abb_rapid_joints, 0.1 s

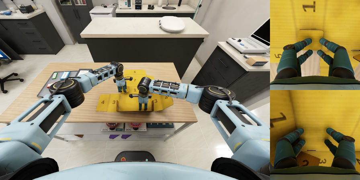R joints 67 22 -93 85 70 -77 65, 458 -54 17, 0 0 -100, 100 2 0, 57, tips 19 -36 131, 19 37 131, -19 36 131, -19 -37 131. L joints 72 10 -90 42 86 -72 33, 589 93 32, -1 -10 -99, -100 -2 1, 18, tips 18 19 131, 19 -16 130, -19 -14 130, -19 14 130. Torso joints 748. Base. Head 0 52. Camera 125 -1 621, 61 0 -79, 0 -100 0
T_ROB_R: MoveAbsJ [67.5,21.8,-92.8,84.8,70.1,-77.3,64.7], vmax, fine, tool0;
T_ROB_R: g_MoveTo 57.2;
T_ROB_R: Set_thumb [18.5,-36.4,131.2];
T_ROB_R: Set_index [18.6,37.0,131.0];
T_ROB_R: Set_middle [-18.6,35.7,130.8];
T_ROB_R: Set_ring [-18.6,-36.7,131.2];
T_ROB_L: MoveAbsJ [72.5,9.7,-90.2,42.0,85.9,-72.3,33.0], vmax, fine, tool0;
T_ROB_L: g_MoveTo 18.0;
T_ROB_L: Set_thumb [18.3,18.7,130.8];
T_ROB_L: Set_index [18.6,-15.5,129.7];
T_ROB_L: Set_middle [-18.6,-13.9,129.9];
T_ROB_L: Set_ring [-18.6,14.0,129.7];
Set_torso [747.5];
Set_base [0.0,0.0,0.0];
Set_head [-0.1,52.1];

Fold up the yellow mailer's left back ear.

T_ROB_R: MoveAbsJ [66.5,21.5,-93.6,83.8,69.1,-76.0,64.5], vmax, fine, tool0;
T_ROB_R: g_MoveTo 55.8;
T_ROB_R: Set_thumb [18.7,-34.9,132.2];
T_ROB_R: Set_index [18.6,36.0,131.0];
T_ROB_R: Set_middle [-18.6,35.6,131.2];
T_ROB_R: Set_ring [-18.6,-39.8,131.9];
T_ROB_L: MoveAbsJ [75.6,13.1,-89.7,47.9,85.4,-75.8,35.8], vmax, fine, tool0;
T_ROB_L: g_MoveTo 17.9;
T_ROB_L: Set_thumb [18.4,20.2,130.9];
T_ROB_L: Set_index [18.6,-13.4,131.3];
T_ROB_L: Set_middle [-18.6,-11.7,131.2];
T_ROB_L: Set_ring [-18.6,12.4,131.2];
Set_torso [746.7];
